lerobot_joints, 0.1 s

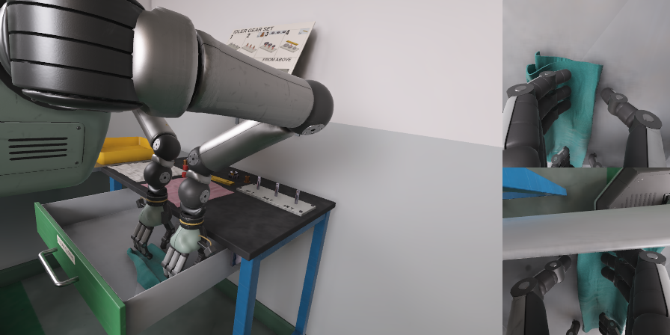R joints 88 14 -126 115 -57 -15 6, 344 -62 685, -3 1 -100, -100 -1 3, 39, tips 0 -29 145, 23 27 146, 0 27 147, -23 28 147. L joints 86 22 -124 117 -60 -18 1, 349 104 685, -2 1 -100, 100 -1 -2, 39, tips 0 29 145, 23 -28 147, 0 -28 146, -23 -28 147. Torso joints 666. Base. Camera -30 -536 1153, 76 60 -25, 64 -76 11
{"right_j1.pos": 87.6, "right_j2.pos": 14.1, "right_j3.pos": -125.7, "right_j4.pos": 114.9, "right_j5.pos": -56.5, "right_j6.pos": -14.8, "right_j7.pos": 6.1, "right_grip.pos": 31, "right_thumb_x.pos": 0.0, "right_thumb_y.pos": -29.2, "right_thumb_z.pos": 145.0, "right_index_x.pos": 23.0, "right_index_y.pos": 27.3, "right_index_z.pos": 146.3, "right_middle_x.pos": 0.0, "right_middle_y.pos": 27.4, "right_middle_z.pos": 146.8, "right_ring_x.pos": -23.0, "right_ring_y.pos": 27.6, "right_ring_z.pos": 146.7, "left_j1.pos": 85.5, "left_j2.pos": 21.9, "left_j3.pos": -123.6, "left_j4.pos": 117.2, "left_j5.pos": -60.0, "left_j6.pos": -18.0, "left_j7.pos": 0.7, "left_grip.pos": 31, "left_thumb_x.pos": 0.0, "left_thumb_y.pos": 29.3, "left_thumb_z.pos": 145.1, "left_index_x.pos": 23.0, "left_index_y.pos": -27.9, "left_index_z.pos": 146.8, "left_middle_x.pos": 0.0, "left_middle_y.pos": -27.6, "left_middle_z.pos": 146.3, "left_ring_x.pos": -23.0, "left_ring_y.pos": -27.8, "left_ring_z.pos": 146.7, "t1.pos": 665.8, "forward.pos": 0.0, "left.pos": 0.0, "turn_left.pos": 0.0}

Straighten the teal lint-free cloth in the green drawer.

{"right_j1.pos": 87.3, "right_j2.pos": 14.0, "right_j3.pos": -125.8, "right_j4.pos": 114.3, "right_j5.pos": -56.3, "right_j6.pos": -14.9, "right_j7.pos": 5.6, "right_grip.pos": 31, "right_thumb_x.pos": 0.0, "right_thumb_y.pos": -28.8, "right_thumb_z.pos": 145.5, "right_index_x.pos": 23.0, "right_index_y.pos": 27.2, "right_index_z.pos": 146.4, "right_middle_x.pos": 0.0, "right_middle_y.pos": 27.3, "right_middle_z.pos": 147.3, "right_ring_x.pos": -23.0, "right_ring_y.pos": 27.6, "right_ring_z.pos": 147.2, "left_j1.pos": 85.2, "left_j2.pos": 21.9, "left_j3.pos": -123.8, "left_j4.pos": 116.8, "left_j5.pos": -59.7, "left_j6.pos": -18.2, "left_j7.pos": 0.3, "left_grip.pos": 31, "left_thumb_x.pos": 0.0, "left_thumb_y.pos": 28.9, "left_thumb_z.pos": 144.7, "left_index_x.pos": 23.0, "left_index_y.pos": -28.1, "left_index_z.pos": 146.9, "left_middle_x.pos": 0.0, "left_middle_y.pos": -27.8, "left_middle_z.pos": 146.5, "left_ring_x.pos": -23.0, "left_ring_y.pos": -28.0, "left_ring_z.pos": 146.7, "t1.pos": 665.7, "forward.pos": 0.2, "left.pos": -0.1, "turn_left.pos": 0.0}
